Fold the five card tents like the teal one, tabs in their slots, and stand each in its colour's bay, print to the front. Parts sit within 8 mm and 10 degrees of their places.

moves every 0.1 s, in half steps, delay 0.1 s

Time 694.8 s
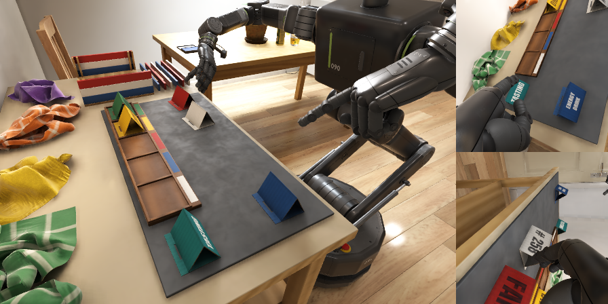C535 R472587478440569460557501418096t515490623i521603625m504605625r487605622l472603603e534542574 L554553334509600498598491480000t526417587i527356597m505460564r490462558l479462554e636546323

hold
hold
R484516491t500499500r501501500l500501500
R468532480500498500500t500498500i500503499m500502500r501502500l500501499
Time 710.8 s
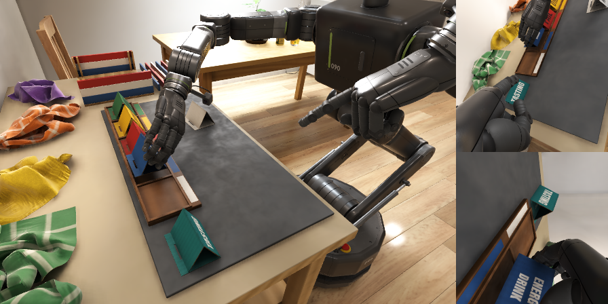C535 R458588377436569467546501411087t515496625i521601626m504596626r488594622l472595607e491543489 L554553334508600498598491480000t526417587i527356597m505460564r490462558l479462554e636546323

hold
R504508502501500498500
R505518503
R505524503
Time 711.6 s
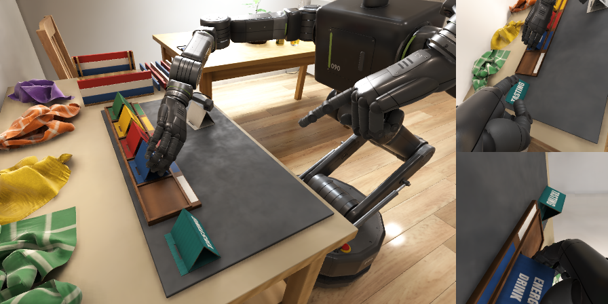C535 R459594377436570468547501411087t515496625i521601626m504596626r488594622l472595607e491546488 L554553334509600498598491480000t526417587i527356597m505460564r490462558l479462554e636546323

hold
hold
R501500503
hold
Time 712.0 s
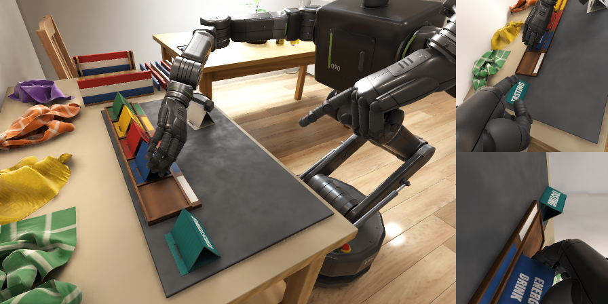C535 R459594377436570468547501411087t515496625i521601626m504595626r487594622l472595607e491545488 L554553334508600498598491480000t526417587i527356597m505460564r490462558l479462554e636546323

hold
hold
hold
hold
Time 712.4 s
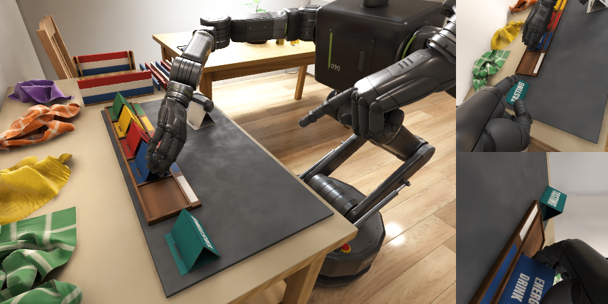C535 R459594377436570468546501411087t515496625i521601626m504595626r487594622l472595607e491545488 L554553334509600498598491480000t526417587i527356597m505460564r490462558l479462554e636546323

Rt500502500i500499500
Rt501500500i500499500
R501496503t500499500i500501500m500501500r500501500l500501500
R502494501t500498500i500502500m500502500r500502500l500502499
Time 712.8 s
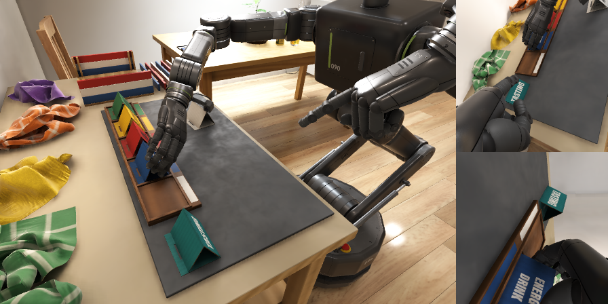C535 R459594377437570468546501411089t515495625i521602625m504596626r487594622l472595607e491545488 L554553334509600498598491480000t526417587i527356597m505460564r490462558l479462554e636546323

Rt500498500i500503499m500503500r500503500l500503499
R502494501t500497500i500502499m500504500r500504500l500504498
R502494501t500497499m500504500r500504500
R503494499i500504499l500502499
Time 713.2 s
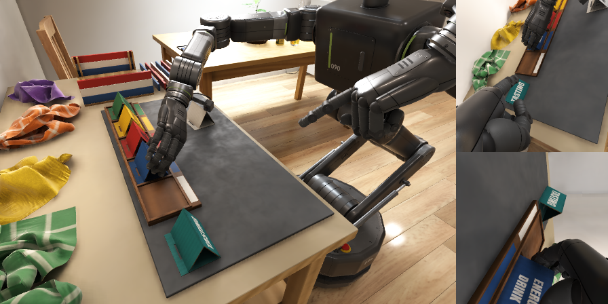C535 R459593376436570468547501411095t515491624i521601626m504600626r487599622l472598605e491545488 L554553334508600498598491480000t526417587i527356597m505460564r490462558l479462554e636546323

R503494499
R504494500m500501500r500501500l500501500
R508490502t500499500m500504500r500506500l500505498
R513486505t500499500i501500500
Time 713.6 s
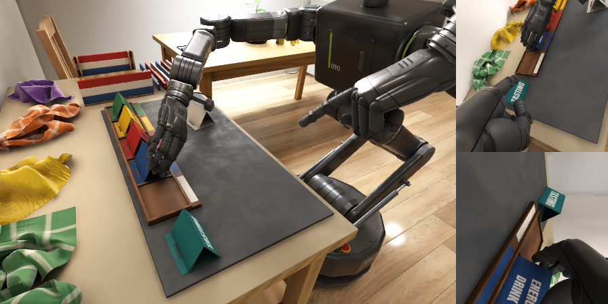C535 R459592376436570468547501412096t515491624i521604625m504602626r487601622l472600605e491545488 L554553334508600498598491480000t526417587i527356597m505460564r490462558l479462554e636546323

R519478506t500499500i501500500
R526472510i500501500
R540460519
R547452535
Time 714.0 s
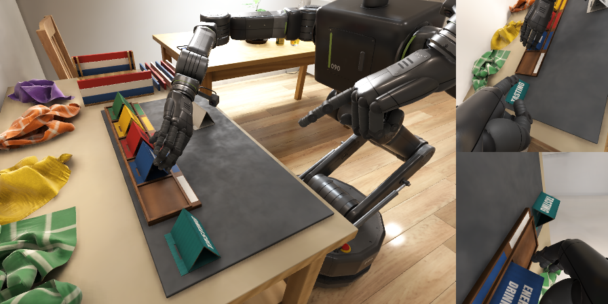C535 R465586378436570468547501412096t515490624i521604625m504605626r487605622l472603603e490542491 L554553334508600498598491480000t526417587i527356597m505460564r490462558l479462554e636546323

R548458565500498500500
R545472593500496500500t500499500e497482589
R538486610500496500500
R536490613500494500500
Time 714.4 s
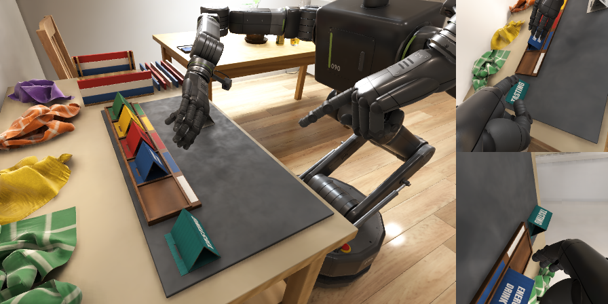C535 R473582393437570466548501412096t515489623i521605624m504605626r487605622l472603603e490539507 L554553334508600498598491480000t526417587i527356597m505460564r490462558l479462554e636546323

R535492615500494500500
R535492615500494500500
R535492615501494498500
R535492615501494498500
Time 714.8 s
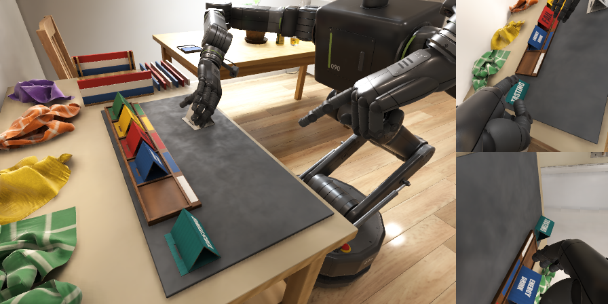C535 R481580417438569463552501415096t515489623i521605624m504605626r487605622l472603603e494538529 L554553334508600498598491480000t526417587i527356597m505460564r490462558l479462554e636546323

R533494614500494500500
R534502612500494500500
R533520607
R529536596
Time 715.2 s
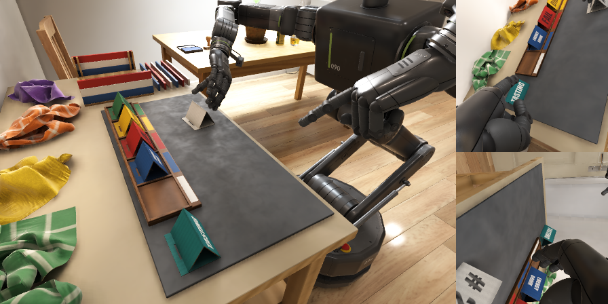C535 R487582438439569461555501416096t515489623i521605624m504605626r487605622l472603603e506539551 L554553334508600498598491480000t526417587i527356597m505460564r490462558l479462554e636546323

R521540571
R513530546
R508518523
hold
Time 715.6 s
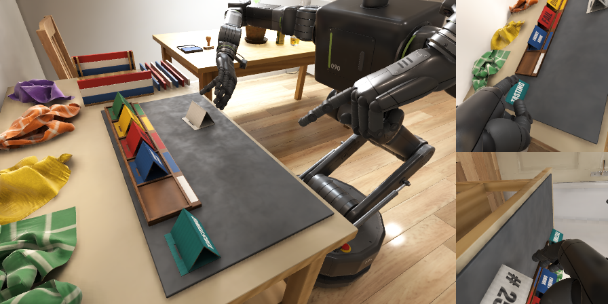C535 R489587446439569461555501416096t515489623i521605624m504605626r487605622l472603603e514541560 L554553334509600498598491480000t526417587i527356597m505460564r490462558l479462554e636546323

hold
hold
hold
hold
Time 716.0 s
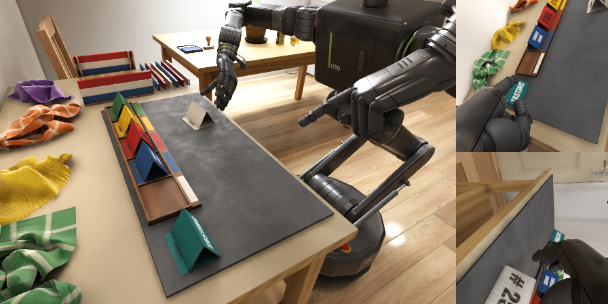C535 R490587446439570461555501416096t515489623i521605624m504605626r487605622l472603603e514541560 L554553334509600498598491480000t526417587i527356597m505460564r490462558l479462554e636546323

R500498500
hold
hold
hold
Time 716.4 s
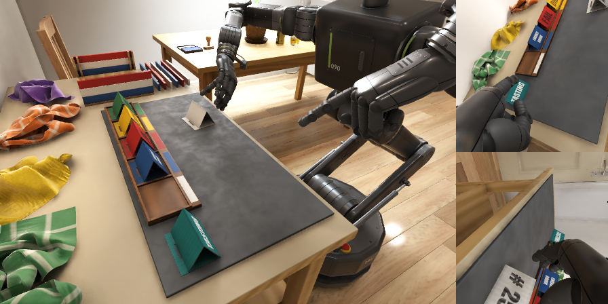C535 R489587446439570461555501416096t515489623i521605624m504605626r487605622l472603603e514541560 L554553334509600498598491480000t526417587i527356597m505460564r490462558l479462554e636546323

R485514490t501499500i500501500m500502500r500502500l500501499
R469532478e472500471
R462540474l500501500
R466534479t500499500
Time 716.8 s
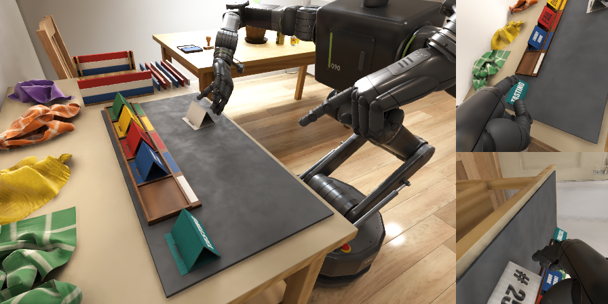C535 R485592443439570461555501416096t515488623i521605625m504606626r487607622l472604602e510541556 L554553334509600498598491480000t526417587i527356597m505460564r490462558l479462554e636546323

R480524487
R489514494
hold
hold
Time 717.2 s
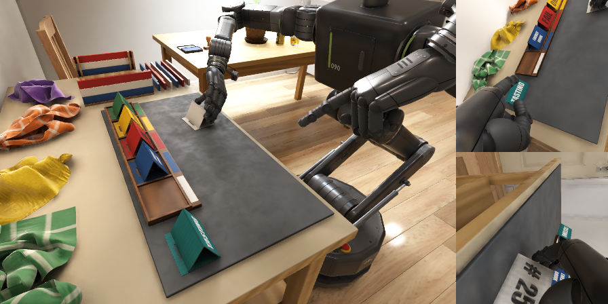C535 R481596441439570461555501416096t515488623i521604625m504606626r487607622l472604602e508542553 L554553334509600498598491480000t526417587i527356597m505460564r490462558l479462554e636546323

hold
R500498500t500507502i500495501m500494500r500494500l500496502
Ri500495501m500489500r500489500l500493504
Ri500496500
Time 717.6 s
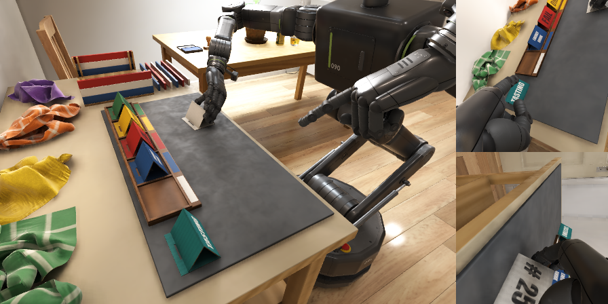C535 R481596441439570461555501416093t515491624i521599626m504599626r487599622l472600605e508542553 L554553334509600498598491480000t526417587i527356597m505460564r490462558l479462554e636546323

Rt500501500i500505498m500496499r500496500
Rt500503501i500504499m500502500r500499500
Rt500505501i500503499
Rt500504501i500501500
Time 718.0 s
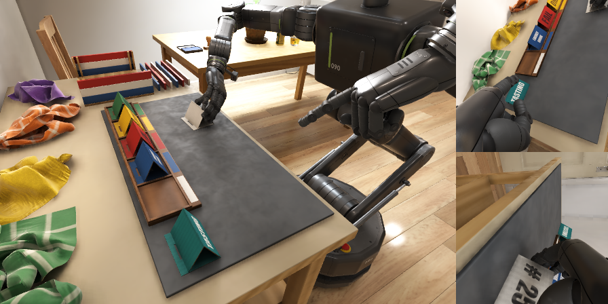C535 R481596441439570461555501416092t515493625i521602626m504598626r487597622l472597606e508542553 L554553334509600498598491480000t526417587i527356597m505460564r490462558l479462554e636546323

Rt500503501
Ri500498501m500499500r500499500l500499500
hold
Rt500502500
